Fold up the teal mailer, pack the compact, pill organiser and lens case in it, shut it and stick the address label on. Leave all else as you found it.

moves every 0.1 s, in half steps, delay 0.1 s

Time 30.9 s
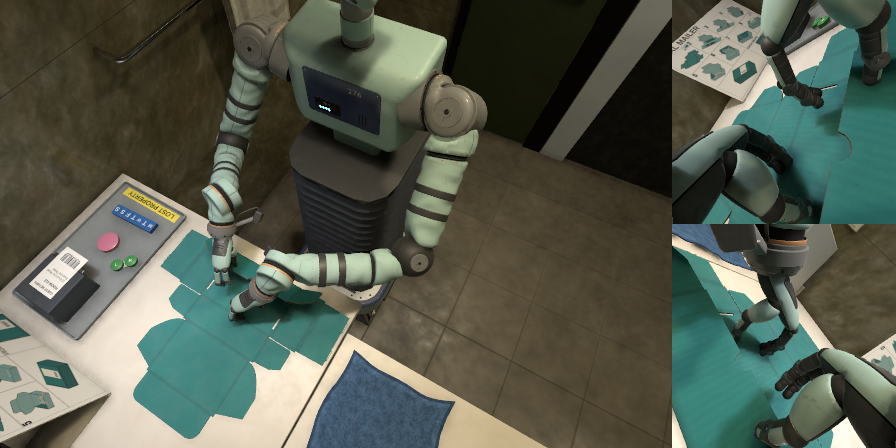C561 R429726338498600491483491402035t514514605i517561605m504561605e421713431 L442733317499600500591501542039t512488605i518437606m503437606e536695334

R477474552482492503500t497513498 Lt500503500i500499500
R479472570482494503500t496509498 Lt500501500
R478486571488494502500t497504499 Lt500498500i500497500
R472500562492494501500t497500500 Lt500495500
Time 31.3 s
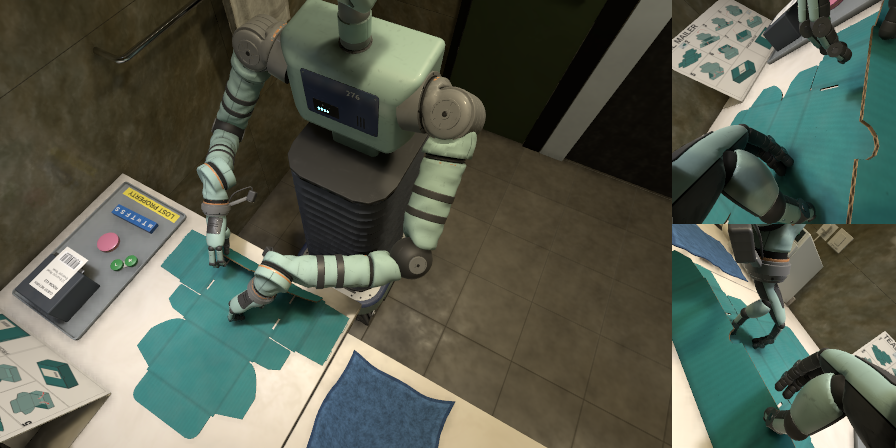C561 R425721350498598480487480403021t513527603i517561605m504561605e417713444 L442733316500600501591500542039t512491605i518439605m504440605e536695333

R465508554494494500500t498497500 Lt500494500
R464510546498496501500t499495501 Lt500493499
R464508513506498500500t499495501 Lt500491499m499500500
R467506474515498499500t500495501 Lt500490499i499499500
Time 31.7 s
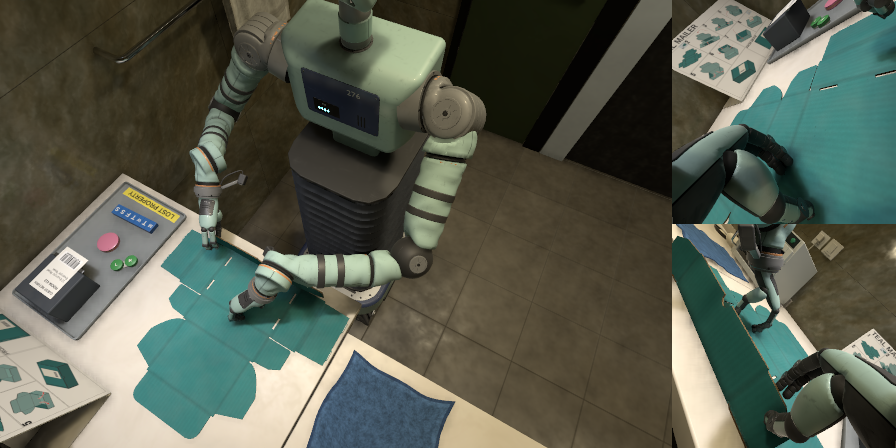C561 R418723361498597477491477403024t511524603i517561605m504561605e412709461 L442733316500600501591500542039t512490605i518438605m504439605e536695333

R479504444521500499500t500496501 Lt501489499
R496502427523500498500t501496500 Lt501488499
R517500427523500498500t501498500 Lt501486499i500500501
R536500437521500499500 Lt502485499m500501501
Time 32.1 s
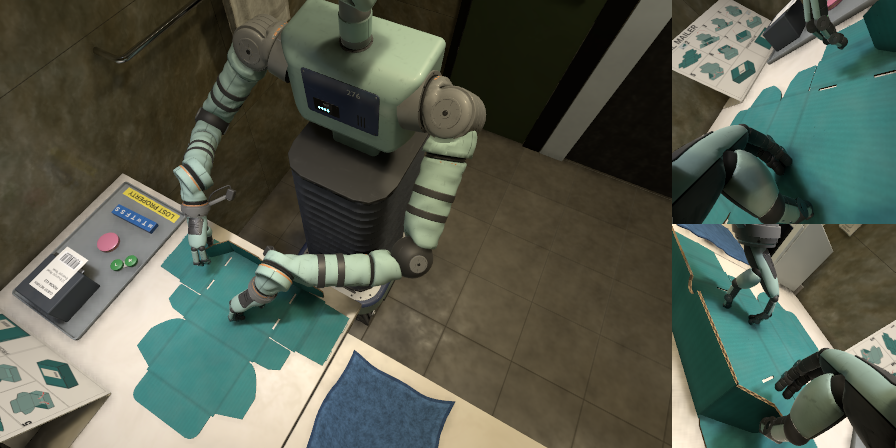C561 R414724349500600492491492401031t511517604i517561605m504561605e406706446 L442733317500600501591500542038t512489605i518438605m503439605e536695333

R554498456519500499500 Lt502484498i500501501
R563498474519500499500t502501500
R560502490516500498500t502502500 Lt502488498
R555506503515500499500 Lt500497499
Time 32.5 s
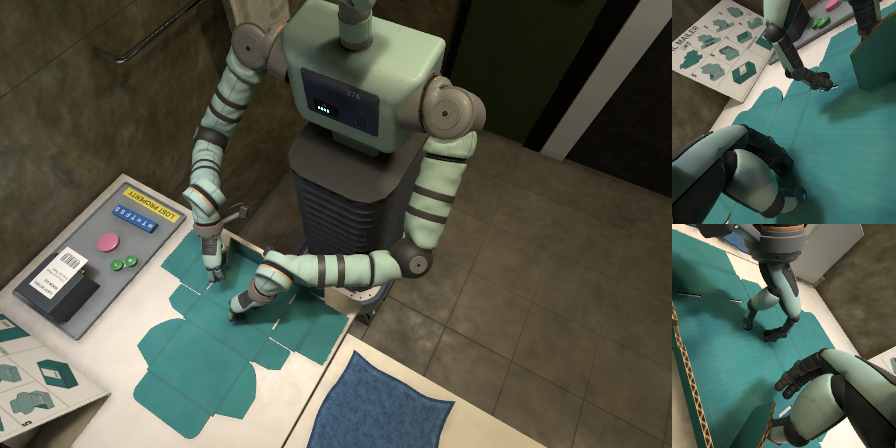C561 R426725341500600508491508401032t512516604i517561605m504561605e409705428 L441733316499600500591501542022t513475603i518440605m503441605e536695333

R545508513511500500500t502502500 Lt499506501
R535510514508500499500 Lt499508501
R519506510506500498500 Lt499507501m501497500
Lt499507501i500498500
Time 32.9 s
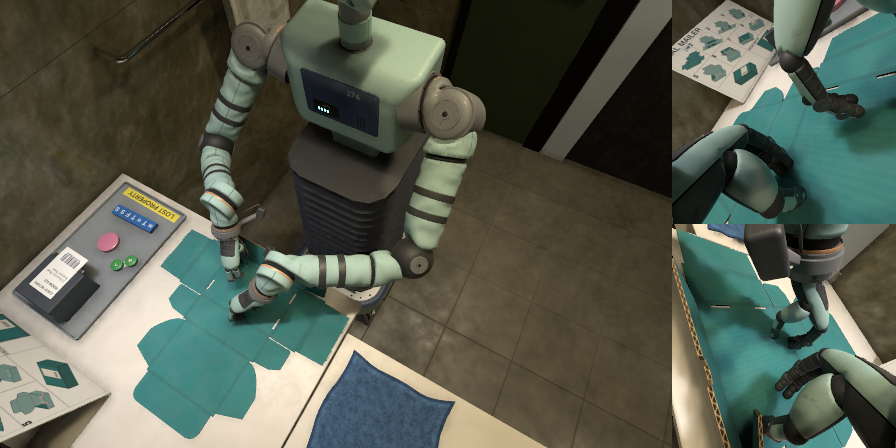C561 R435727344501599515491515402030t512518604i517561605m504561605e413707424 L441733316498600500591502542024t513477603i518440605m503441605e537696334

R502498499 Lt499507501
Lt499508501m500498501
R497496499498498501500 Lt499509502
R483478500489488500500 Lt499510502
R465460503481478501500
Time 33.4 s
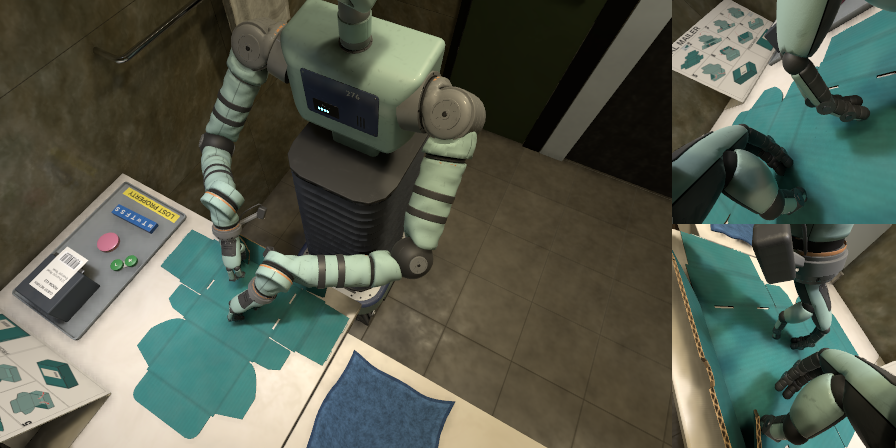C561 R435727344501599515492515401029t513519604i517561605m504561605e413707424 L441733316499600500591501542025t513478603i518440605m504440605e536695334

R457454512478472500500t501499501 Lt499512502i500498501m499498501
R458454520480470499500t500499500
R455460521482470498500 Lt499513501
R451470517484468497500t499500500 Lt499514501i500497501
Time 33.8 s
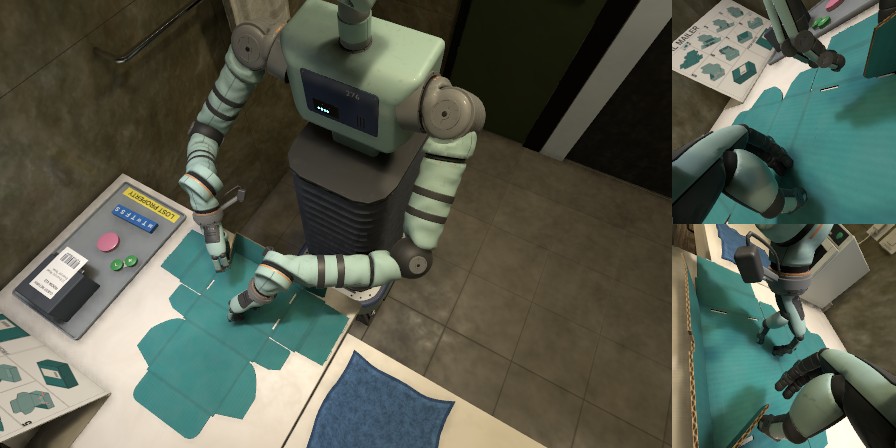C561 R427717346500600500512500401030t513518605i517561605m504561605e405703433 L441733316499600500591501542025t513478604i518440605m504440605e536695333

R444482511488468496500e478484532 Lt499514501
R438488504490466495500e483486522 Lt499513501
R435494503488466496500
R432502507488466496500 Li500496500m500498501
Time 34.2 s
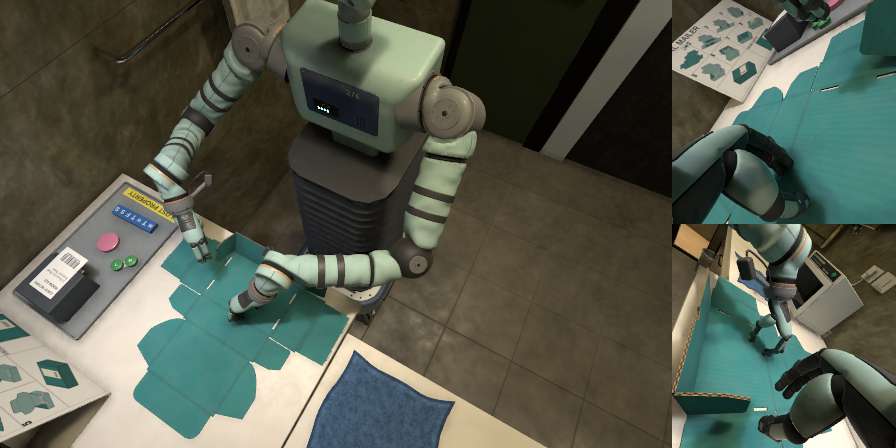C561 R414713348505599490536489407030t513518605i517561605m504561605e399699440 L441733316499600500591501542031t513483604i518440606m503439605e536695333

R429516516490466495500
R427528528492466495500e493494509 Lt499507501
R427538534492466495500e496496501 Lt499506501
R433544532492468495500e495494491 Lt499505501
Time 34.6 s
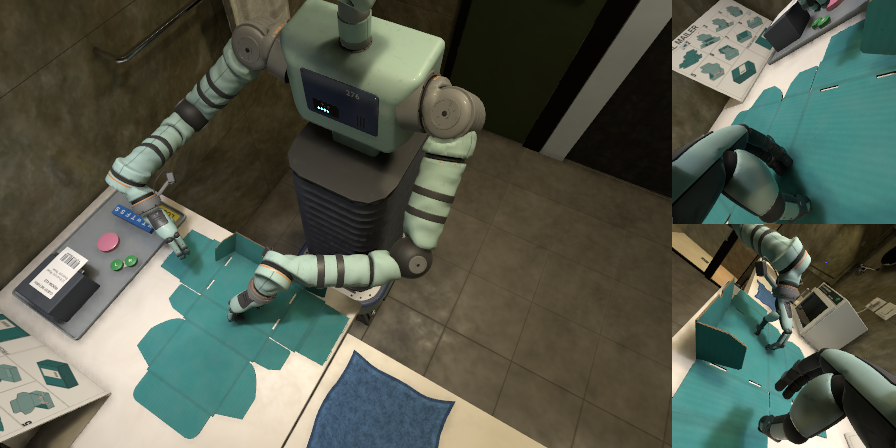C561 R398716352513598483558479421030t513518605i517561605m504561605e396697443 L441733316500600501591500542034t513486605i518439605m503439605e536695333

R457558521497480497500
R482568509500490500500 Lt499504500i500499500
R498550501
R505524496 Lt499503500i500500501
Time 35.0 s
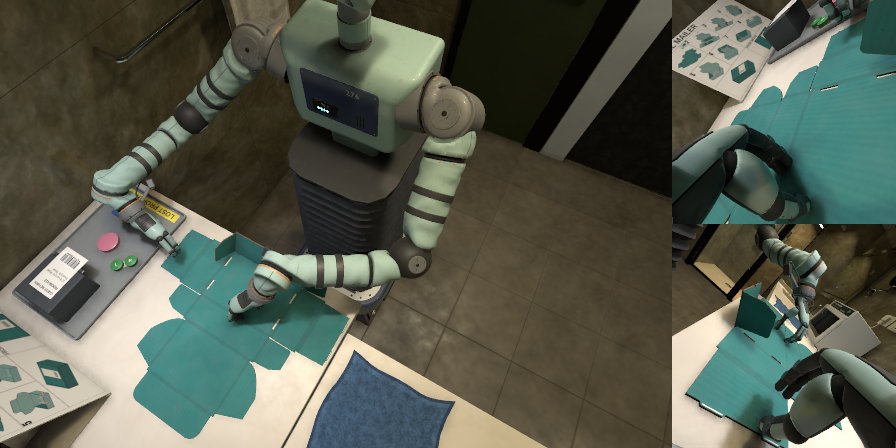C561 R388729357519596482569473433030t513518605i517561605m504561605e397697441 L441733316500600501591499542034t513485605i518438605m503439605e536695333

R512508493 Lt499502500
R515500490
R514500491 Lt499501500i500501500
R511498494 Lt499500501m500499501
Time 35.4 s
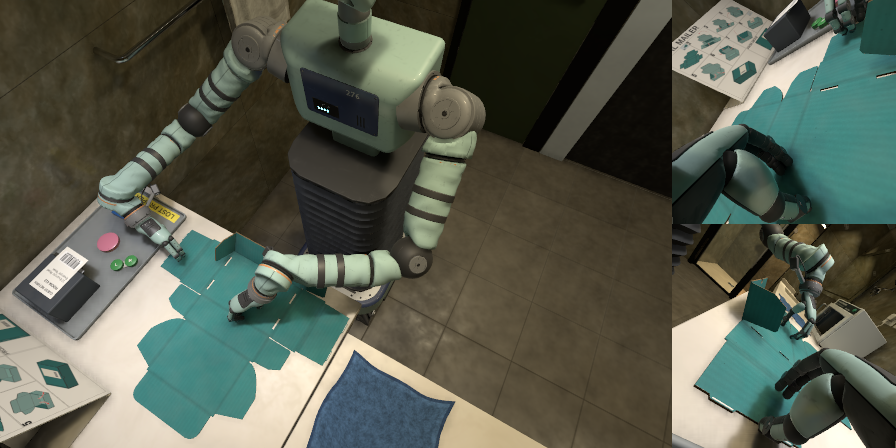C561 R389732356519597482569474433031t512517605i517561605m504561605e398699440 L441733316499600500591501542034t512485605i518438606m503439606e536695333

R509494495 Li500502500
R507486495t502504499 Lt500499501
R507476495 Lt500499500
R509470495t503507499 Lt500498499i500502499m500499500
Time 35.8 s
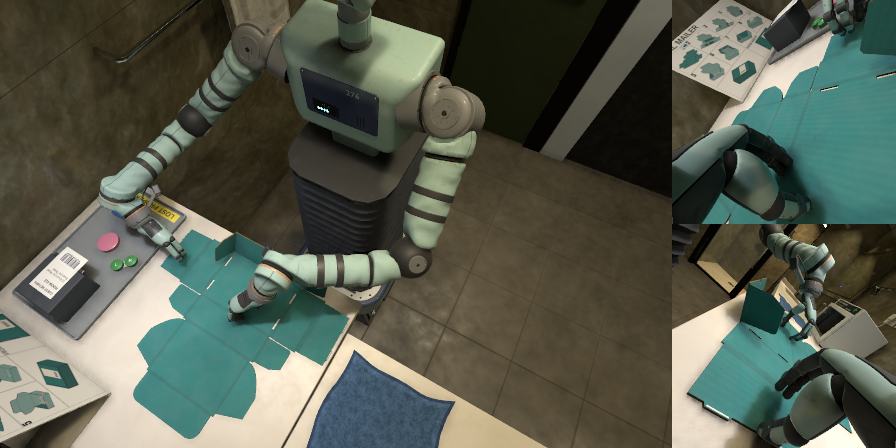C561 R391731355518597482569474433035t511514605i517561605m504561605e398699440 L441733316500600501591500542034t512485605i518438606m503439606e536695333

R512468493t503508499 Lt500497499
R516466492t503510499 Li500503499
R521466488t504511499 Lt500496500
R523468487t505513499 Lt500495500
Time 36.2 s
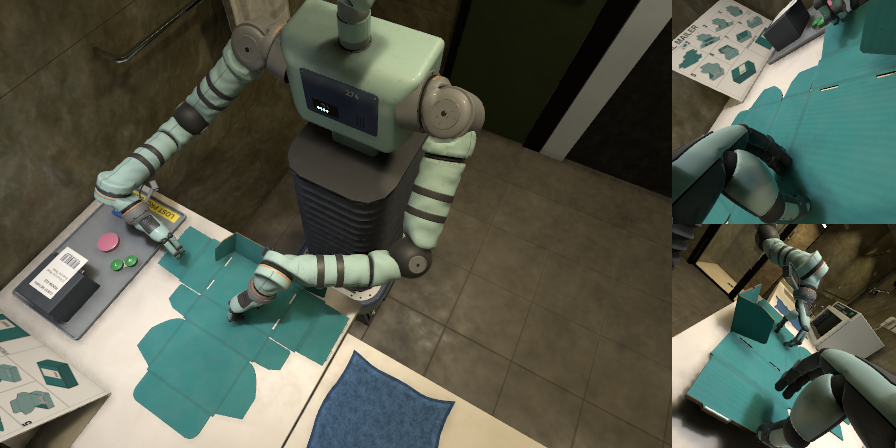C561 R392724355518597482569475433036t511512605i517561605m504561605e396697440 L441733316500600500591500542035t512485604i518438605m503439605e536695333

R526472484t505514498 Lt500494500i500504500
R532476482t505515498
R533482481t505515498 Lt500494500
R535488478t506516498 Lt500494500
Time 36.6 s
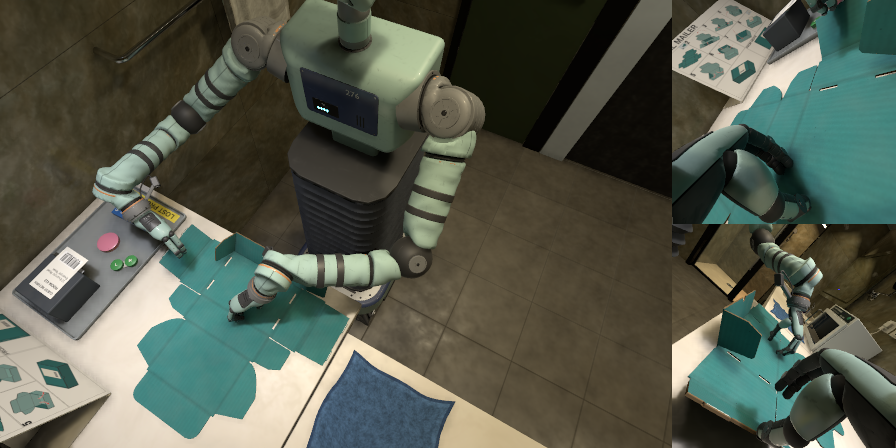C561 R396718352518597482570475433035t511513605i517561605m504561605e395695439 L442733316500600500591500542033t512484605i518440605m503438605e536695333

R536494478 Lt500493500i500501500
R528498479t505511498e514514486 Lm501501501
R494484479497500499500t503504499
R461472472494500502500t498494501 Lt500493499i500499500m500502501
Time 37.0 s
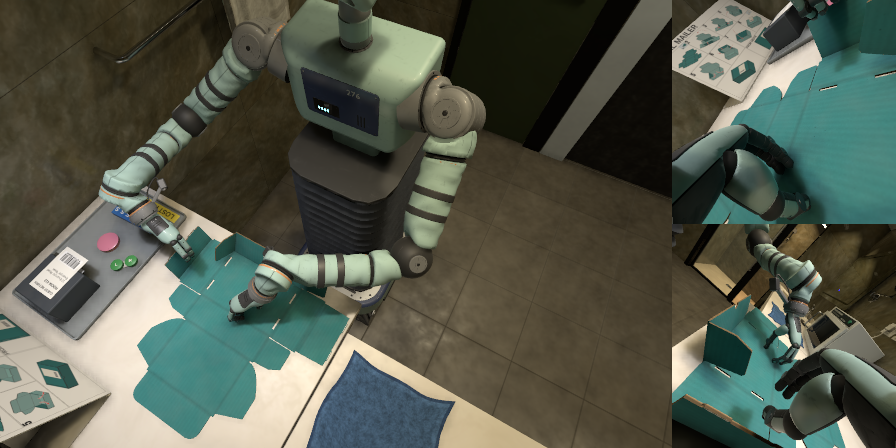C561 R403716348518597483570475433020t516528603i517561605m504561605e396696436 L442733316500600501591500542032t513483605i518441605m503437605e536695333

R461496455486496508500t496490502
R478528436479492512500t496490502 Lm500503500
R489542425476492516500t498494501 Lt500492498i500499500
R494544427477494517500 Lt500491498
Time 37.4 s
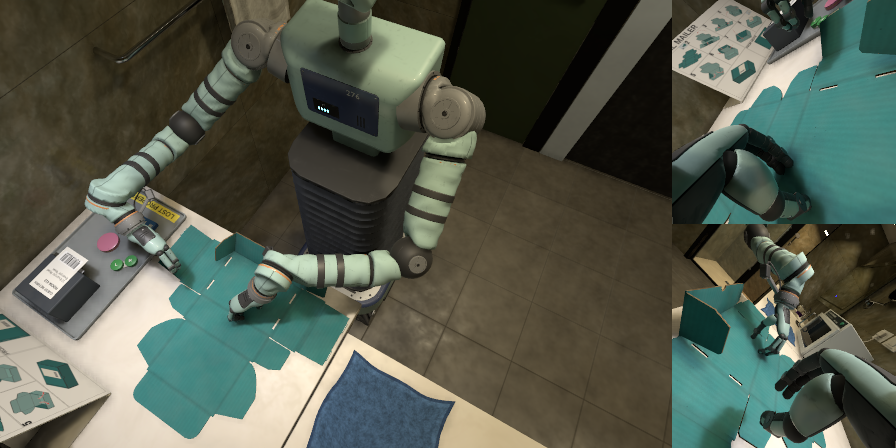C561 R395716338515595474573472438027t513521604i517561605m504561605e397694427 L442733316500600500591500542032t513484605i518440605m504438605e536695333

R497526454485496512500 Lm500503501
R499508485 Lt500491499
Li500498501
hold
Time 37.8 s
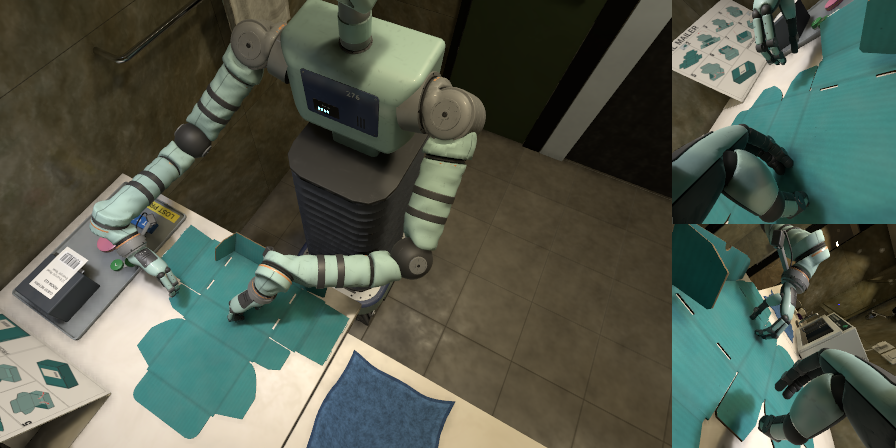C561 R394722328509593464577471444030t513518604i517561605m504561605e402695419 L441733316499600500591500542028t513481604i518441605m504439605e536695333

R502502499 Li500497501
R501528497498502501500 Lt500497500
R503554497 Lt500499500
R506546498
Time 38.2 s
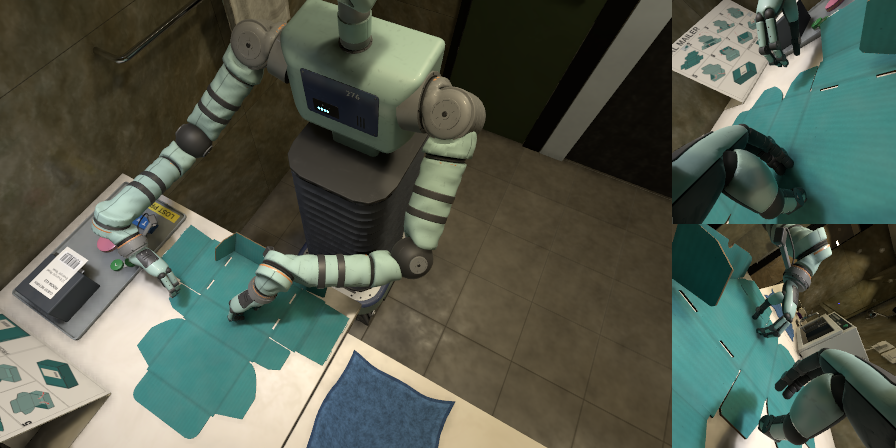C561 R394725328508592463577471443030t513518604i517561605m504561605e403696419 L441733316499600500591501542025t513477604i518441605m504439605e536695333

R506524498 Lt500501501i500496501
R511510494 Lt500502501m499502501
R515500490 Lt500503501i500495501
R514498491 Li500495500
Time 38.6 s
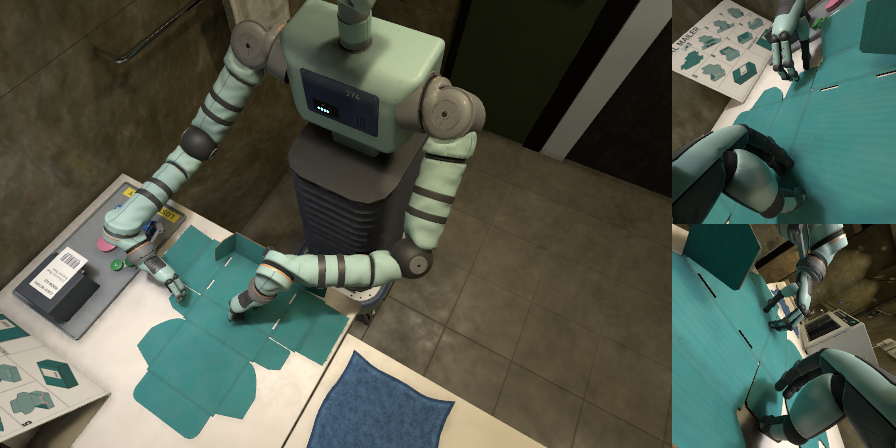C561 R395732327508592462577471443030t512518604i517561605m504561605e405698418 L441733316499600500591501542025t513477604i518441606m504439606e536695333

R511498494 Lt500505500
R507492495 Lt501506501i500495500m500502500
R505484496t502505500 Lt501506501
R507476495t502507499 Lt501506501
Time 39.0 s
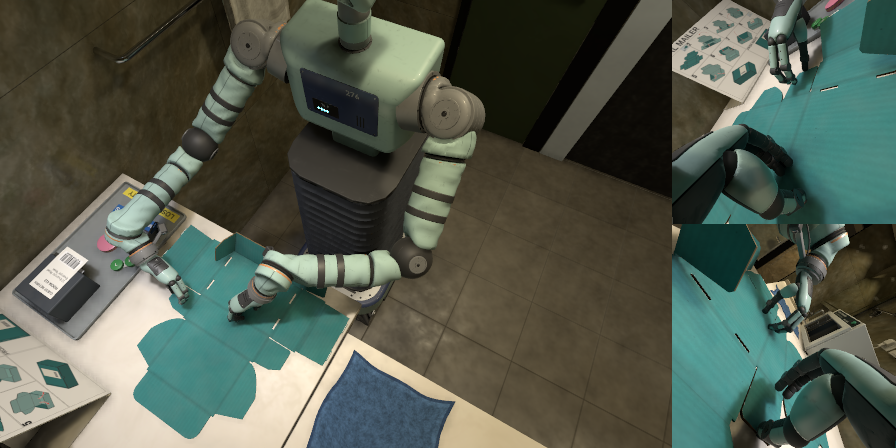C561 R397731326507593463577471443035t511513605i517561605m504561605e405698418 L441733316499600500591501542026t512478604i518439605m503440605e536695333

R509472496t502508499 Lt501507501
R511468496t502510499 Lt501508501
R514466492t503511499 Li501497501
R519466488t503511499 Lt501509502m500500501
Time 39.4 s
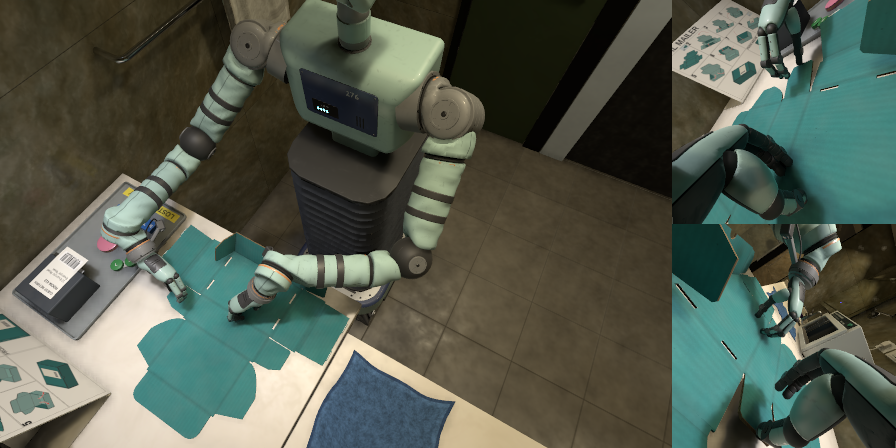C561 R397726326507593463577471443035t511513605i517561605m504561605e404697419 L441733316499600500591501542027t512479604i518439605m503440605e536695333

R525466486t503512499
R532470482t503512498 Lt501510502i500497501
R535474478t504512498 Lt501511501i500498500
R535484478t504512498 Lt502512501
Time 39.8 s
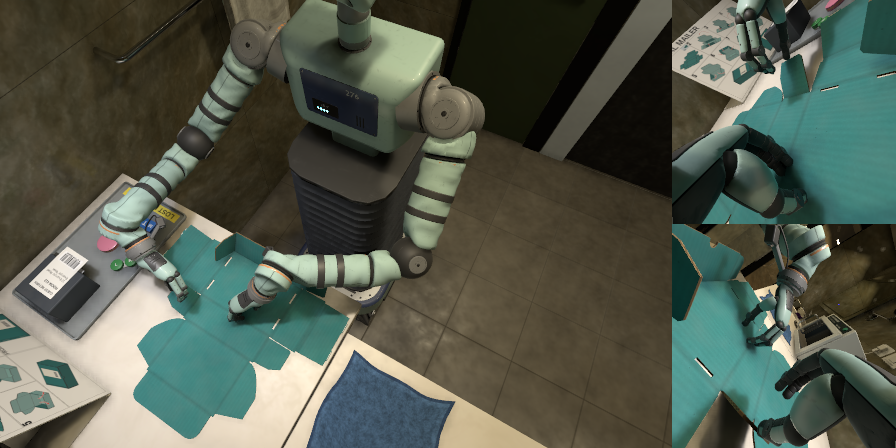C561 R402719324507593463577471443033t511515605i517561605m504561605e404696417 L441733316499600500591501542026t512478604i518438606m503440605e536695333

R528492483 Lt502513501
R489504506 Lt502513501m500499500
R453512529t503500501 Lt502514501
R451528529t502496501 Lt501515501
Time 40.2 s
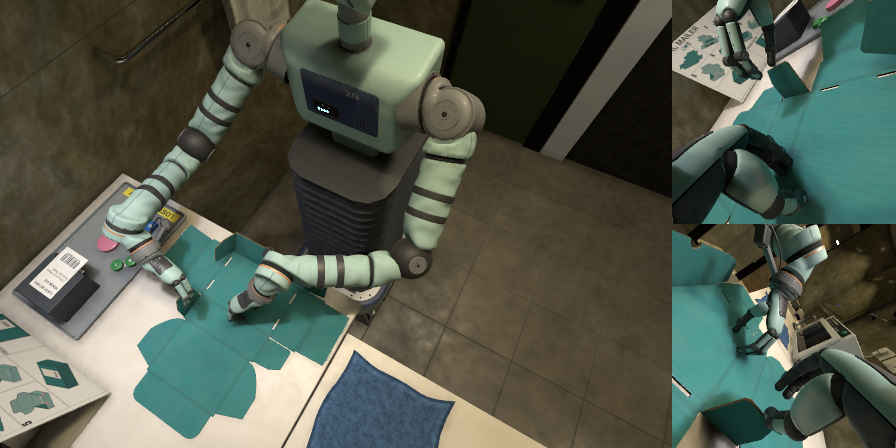C561 R404717322507593463577471443021t514528603i517561605m504561605e404696416 L441733316499600500591501542027t513479604i518439605m504440605e536695333

R467540519t500494501 Li500499501m500499501
R475542512t498493501 Lt501513501
R480538510t498494501 Li500500501
R503520497
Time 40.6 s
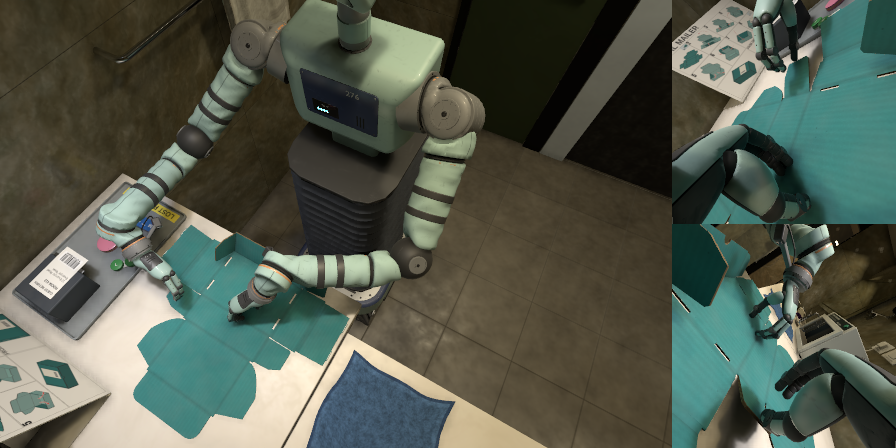C561 R396725327508592462577470443026t515522604i517561605m504561605e403696419 L441733316499600500591501542033t513485604i518438605m504440605e536695333

R528496483 Lt500507501
R535476478t499500500e512504487 Lt500505501m500498501
R536466478t500507499e510500486 Lt500504501
R543466473t501512499e509498484 Lt500503501
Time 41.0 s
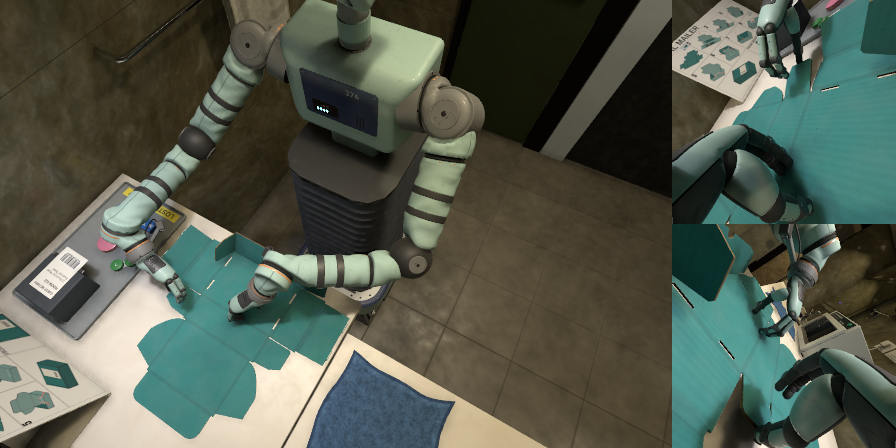C561 R398725325507592463577471443040t511508605i517561605m504561605e404697418 L441733316499600500591500542036t513487605i518439606m504440606e536695333

R550472468t503516499 Lt500502500
R556488466t504519499 Lt500501500i500501499m500498500
R557504463t506521499 Lt500501500
R554524462t508517499 Lt500501500
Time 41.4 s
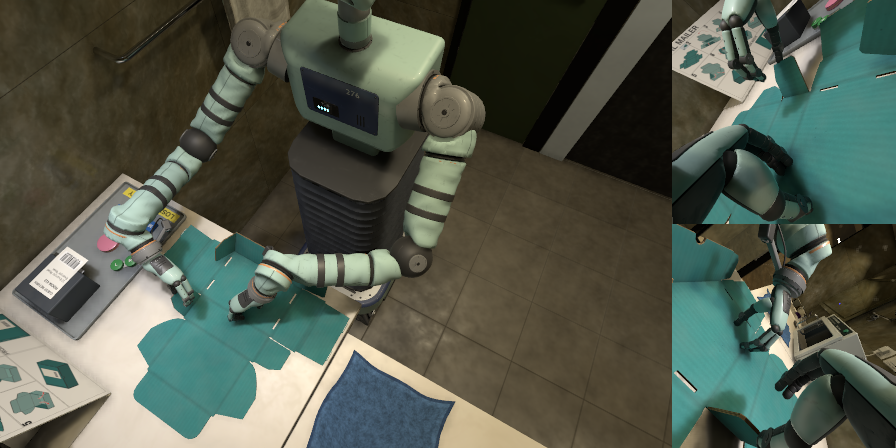C561 R407717320506593463577472443036t507512604i517561605m504561605e406696414 L442733316500600500591500542035t513486605i518437606m503439606e536695333

R546520468t505509499 Lt501500500
R539522479t503504500 Lt500499500m499500500
R534528483t501501500 Lt499497500
R525532486t500498501 Lm499500501
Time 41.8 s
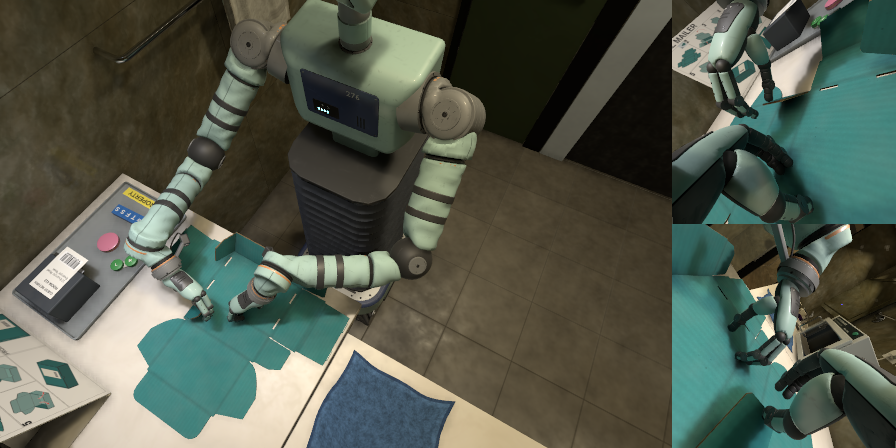C561 R417723313508593463577471443021t515527603i517561605m504561605e412698410 L442733316500600501591499542035t513486605i518440605m504439605e536695333

R516526492t500496501 Lt499496500i500500501
R503492501t499495501 Lt499495500
R488456509t499494501
R473444519t499494500 Lt499494500
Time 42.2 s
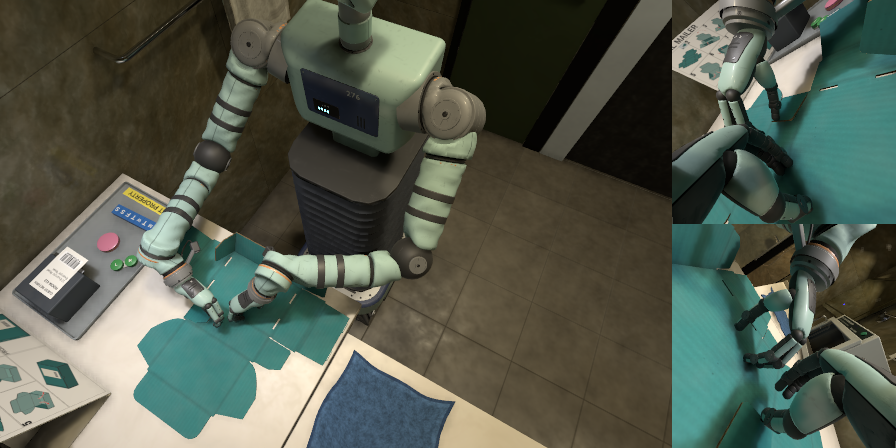C561 R421727312508592463577471443024t515524604i517561605m504561605e414700409 L442733316500600501591500542034t513486605i517439605m503439605e536695333

R460446524t498495500 Lt499493499
R462454523 Li501500500
R470462518t499499500 Lt499492499m500501500
R484476508 Lt499491499
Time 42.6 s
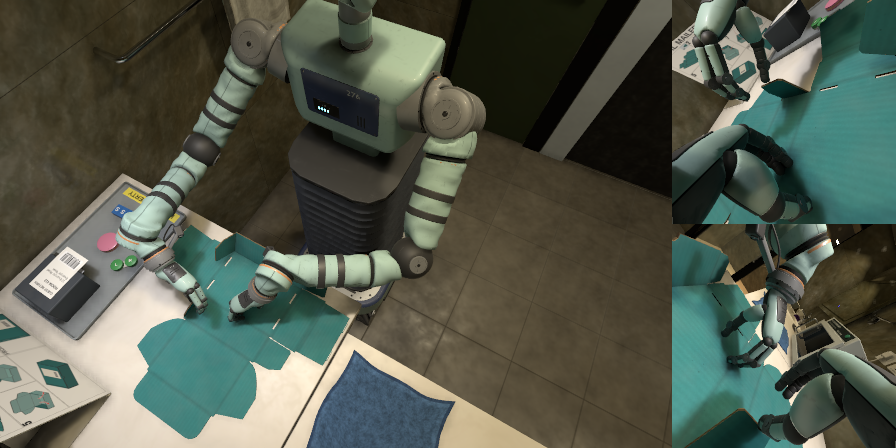C561 R414715317507592463577471443030t513518604i517561605m504561605e407696412 L442733316499600501591500542034t513486605i517439606m503439605e536695333

hold
R499498498 Lt499490499
Lt499489499m501502500
hold
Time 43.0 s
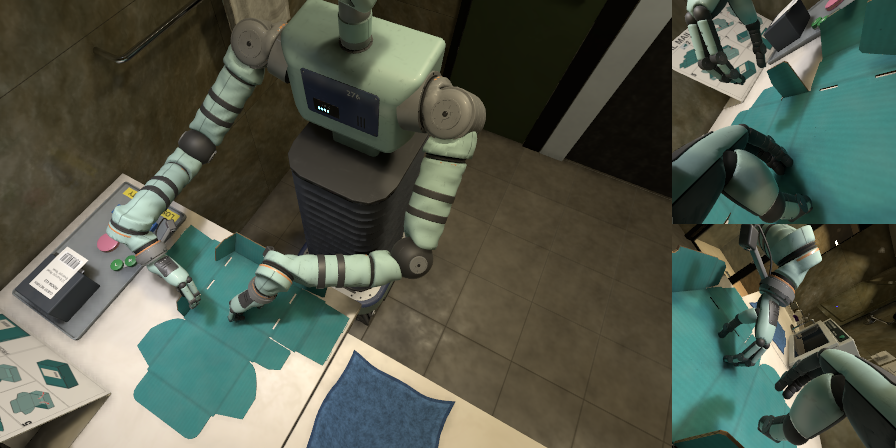C561 R411712318508592463577471443030t513518604i517561605m504561605e405695413 L442733316500600501591500542034t513485605i518439605m503438605e536695333

Lt498488498
R499500498 Li500501500
R497502499 Lt498488498
Li500501500m500500501
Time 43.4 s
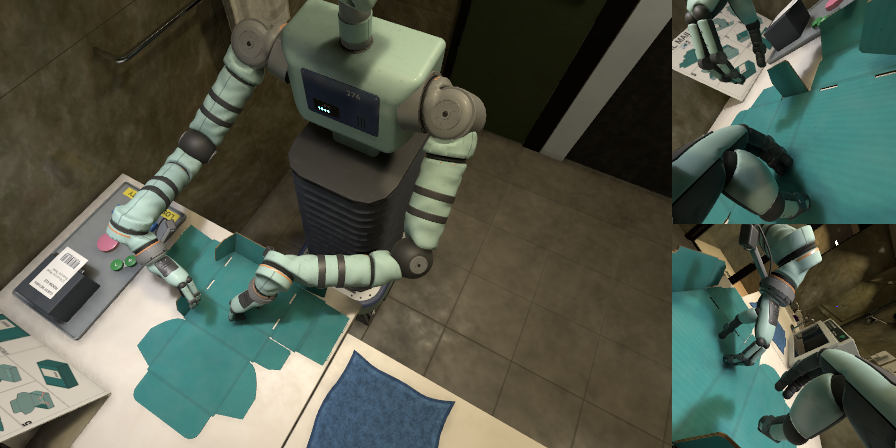C561 R411712318508592463577471443030t513518604i517561605m504561605e405695413 L442733316500600501591500542030t513482604i518439605m504440605e536695333

Li500501500
Lm499499501
Lt500497500
R487494516507500495500 Lt501499500
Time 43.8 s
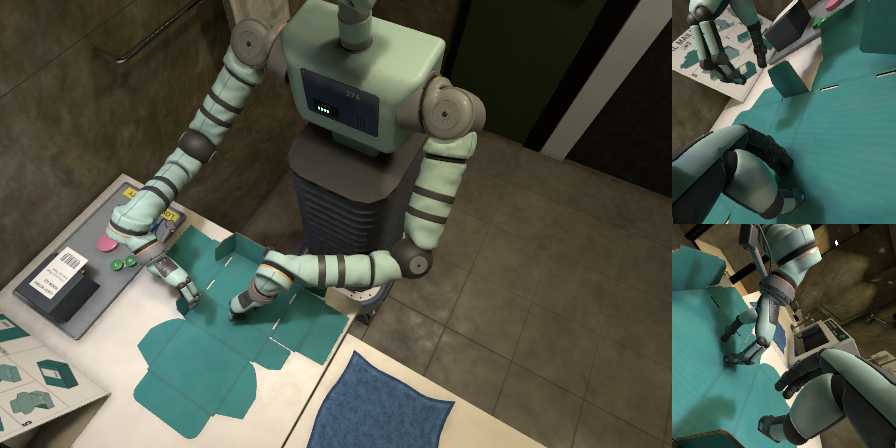C561 R411713318508592463577471443030t513518604i517561605m504561605e405695413 L442733316499600500591501542023t511476603i518440605m504441605e536695333

R464486546516502485500 Lt501500501m499498501
R447484569520504480500 Lt501502501
R444488577521502477500e465486543 Lt501503501i500500501m500497501
R450496581514502480500e475498552 Lt502505501
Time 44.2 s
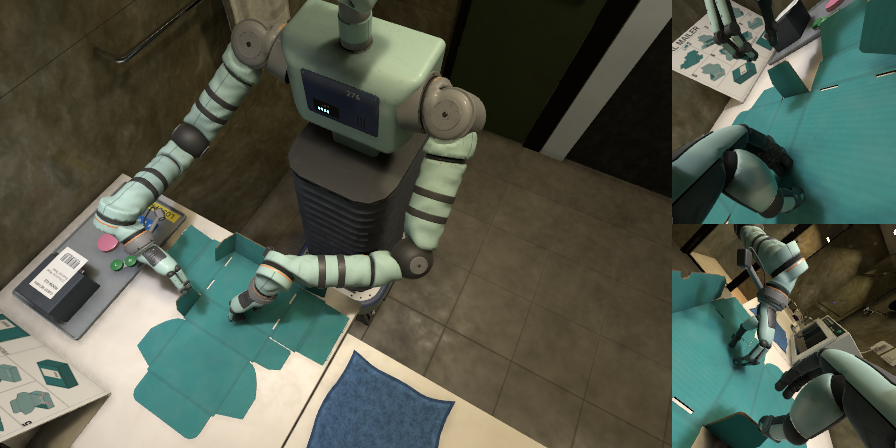C561 R404711327516595471573469439030t513518604i517561605m504561605e400693418 L442733316499600500591501542023t511476604i518440605m503441605e536695333

R460510586503504486500 Lt502506501
R467520587496504489500 Lt502506501m500497501
R466526586493502488500 Lt502507501m500496501
R464536574488502485500 Lt502508501
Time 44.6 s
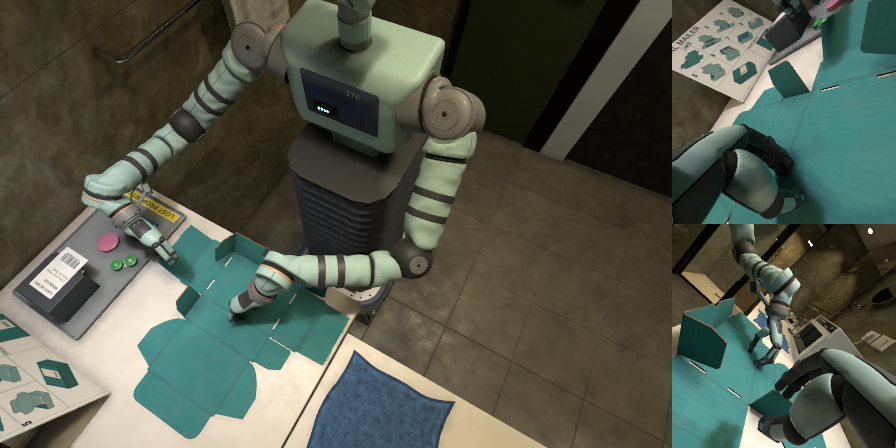C561 R395712346526593474568463436030t513518604i517561605m504561605e396695434 L441733316499600500591501542024t512477604i518441605m503440605e536695333

R458552552482502481500 Lt503509501
R474558523481500479500 Li499498500
R513552495482498481500 Lt502509501
R539534479489500487500
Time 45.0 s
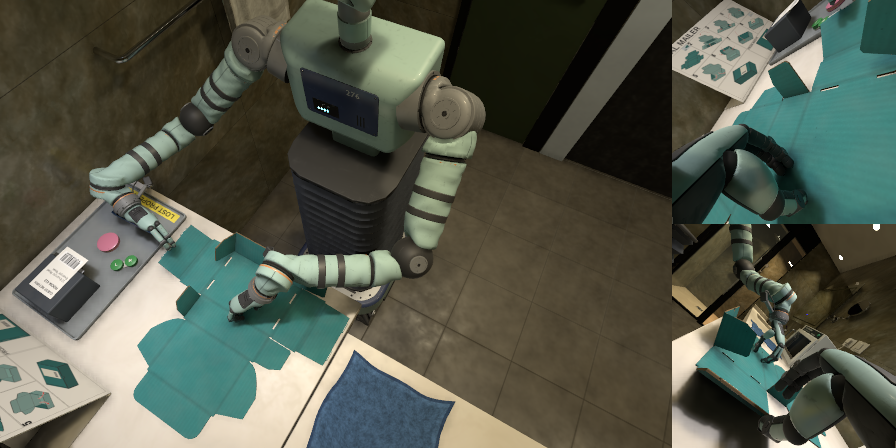C561 R387723358538584463561446441030t513518604i517561605m504561605e399700441 L441733316499600500591501542027t513480604i518441605m503439605e536695333

R546510474 Lt502508502
R540494476 Li500498501
R532484482503500503500 Li500498501
R528476483507500508500 Lm500498501
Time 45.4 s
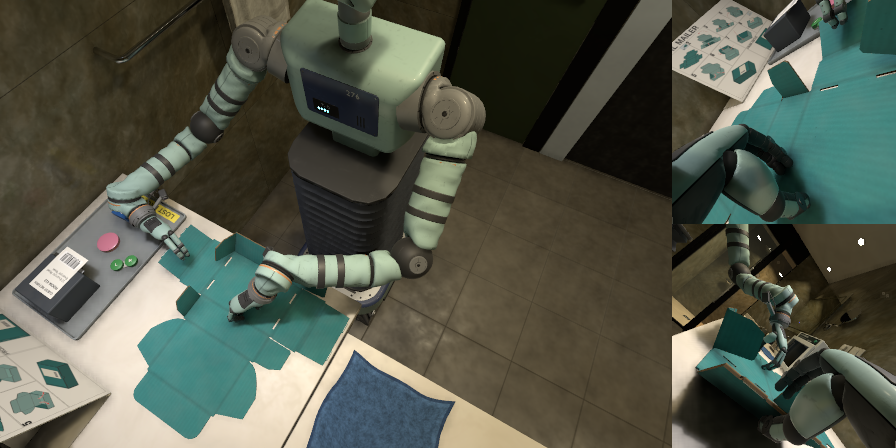C561 R396727353543580458557440444030t513518604i517561605m504561605e405705439 L442733316500600500591500542031t513483605i517440605m503439605e536695333

R527466481511500511500
R529462480514500514500 Lt501503500
R534460476518500519500e486486486 Lt501502500i500498500
R539460474520500520500t500503500
